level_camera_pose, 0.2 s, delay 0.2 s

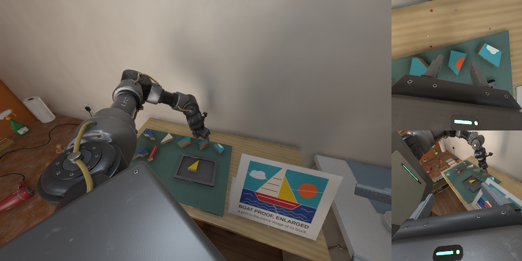R 240 231 61, -69 41 60, 66 0 75, 110. L 45 618 613, 24 93 27, 74 1 -68, 62. Base. Camera 1630, 0 67 74, 100 0 0
R560558265431541560566500575110 L511654403524593527574501432062 B500500500

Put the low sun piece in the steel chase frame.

L511656403524593527573501432062
